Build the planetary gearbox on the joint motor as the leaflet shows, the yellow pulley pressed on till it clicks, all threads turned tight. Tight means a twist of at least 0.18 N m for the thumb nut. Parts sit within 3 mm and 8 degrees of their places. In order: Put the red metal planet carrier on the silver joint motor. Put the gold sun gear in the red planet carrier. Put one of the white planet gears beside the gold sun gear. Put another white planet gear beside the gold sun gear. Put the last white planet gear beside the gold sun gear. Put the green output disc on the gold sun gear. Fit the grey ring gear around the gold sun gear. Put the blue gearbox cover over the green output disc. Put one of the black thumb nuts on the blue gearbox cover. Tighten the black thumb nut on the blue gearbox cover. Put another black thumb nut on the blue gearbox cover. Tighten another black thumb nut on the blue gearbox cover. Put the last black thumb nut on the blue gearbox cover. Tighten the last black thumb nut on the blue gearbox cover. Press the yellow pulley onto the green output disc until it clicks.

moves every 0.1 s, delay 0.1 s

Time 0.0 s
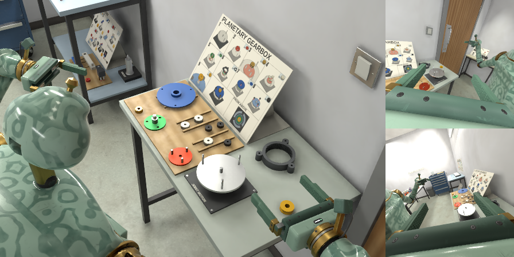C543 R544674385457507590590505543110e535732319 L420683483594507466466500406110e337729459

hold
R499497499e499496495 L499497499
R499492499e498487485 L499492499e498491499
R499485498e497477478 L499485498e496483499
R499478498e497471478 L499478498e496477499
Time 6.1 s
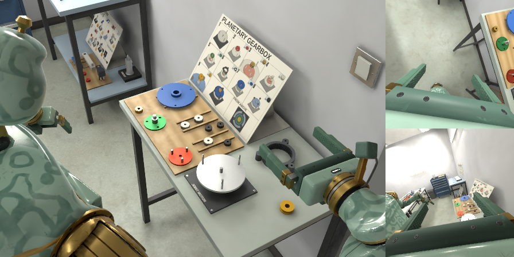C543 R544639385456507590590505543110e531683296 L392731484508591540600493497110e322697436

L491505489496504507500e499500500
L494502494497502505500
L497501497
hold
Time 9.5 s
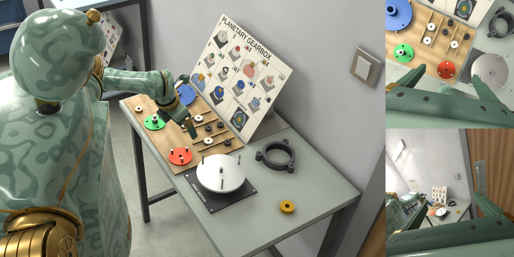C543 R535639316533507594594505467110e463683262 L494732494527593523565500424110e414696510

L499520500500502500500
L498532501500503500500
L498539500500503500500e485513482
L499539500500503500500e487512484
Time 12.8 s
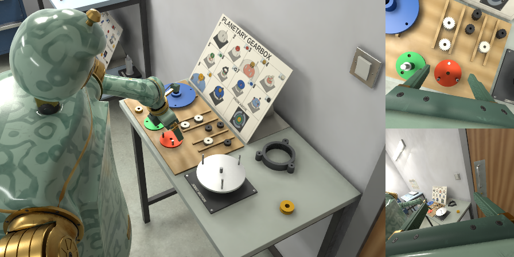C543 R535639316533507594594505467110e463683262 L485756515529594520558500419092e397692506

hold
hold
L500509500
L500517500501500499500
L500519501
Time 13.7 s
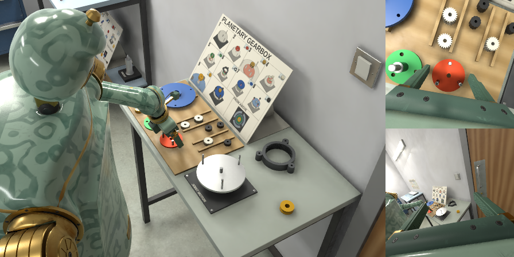C543 R535639316533507594594505467110e463683262 L485765515530593521558500419092e398696503

L499501500
hold
L500500500500499500474
hold
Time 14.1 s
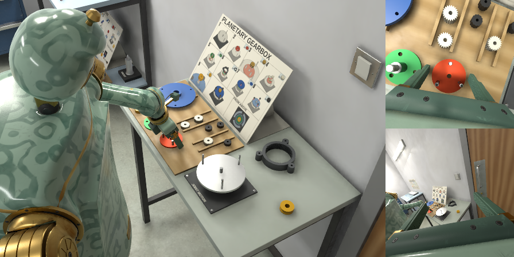C543 R535639316533507594594505467110e463683262 L485766515530593521558500419092e398696503

L500500500500500500500
hold
hold
hold
L500490500
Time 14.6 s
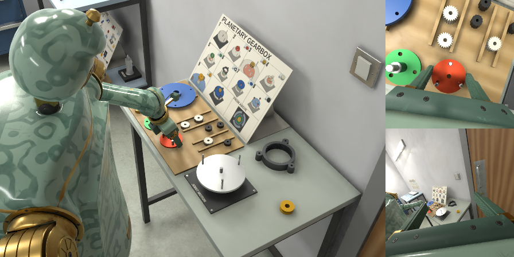C543 R535639316533507594594505467110e463683262 L485766515530593522559500419078e398696503

L500479499
L505468494500502500500e501490508
L511463487500504500500e506491511
L520463478500505500500e519495515
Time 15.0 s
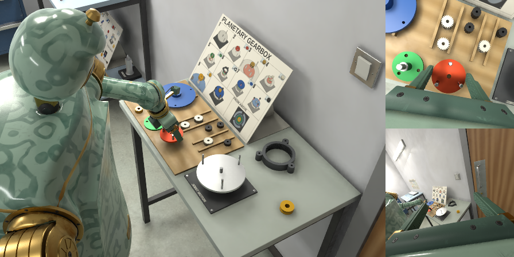C543 R535639316533507594594505467110e463683262 L486756513530593521557500418078e398693505

L526468470500505501500e530499518
L530474465500505501500e540502517
L532477464500505500500e545504514
L533480463500505500500e548508509
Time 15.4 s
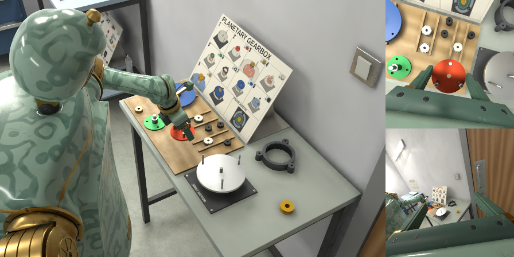C543 R535639316533507594594505467110e463683262 L497744500531593519551501414078e409692512

L533483462500506500500e550513502
L534485461500506499500e550519493
L534488461499505499500e549523484
L534492460499505500500e549525477
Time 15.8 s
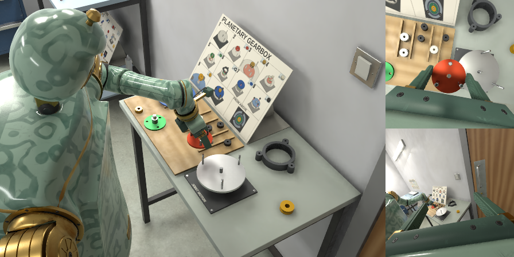C543 R535639316533507594594505467110e463683262 L513736482532593517544501410078e435700511

L533497461500505500500e545523473
L529507466500505499500e533521472
L523517473499505499500
L512521484
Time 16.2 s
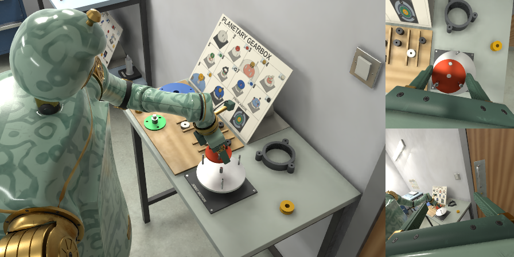C543 R536639316533507594594505467110e463683262 L524738469533593515538502408078e448707502

L503518494
L499511500500501500500
hold
L500500501500500500500
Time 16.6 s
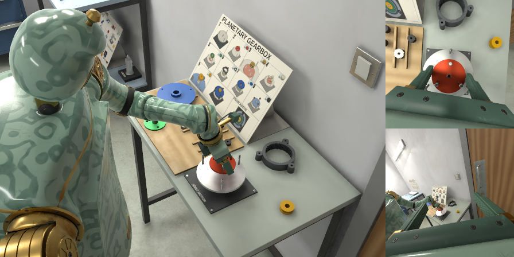C543 R535639316533507594594505467110e463683262 L527744467533593514536501407078e449710498

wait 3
L499500500
L499502499
L499503499
L498503499
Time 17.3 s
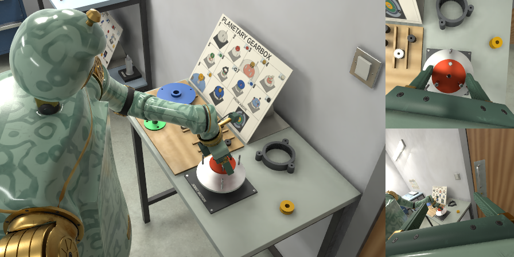C543 R535639316533507594594505467110e463683262 L527745467533593514536501407078e449710498

L498503499
L498504498
L499504499
L500504500
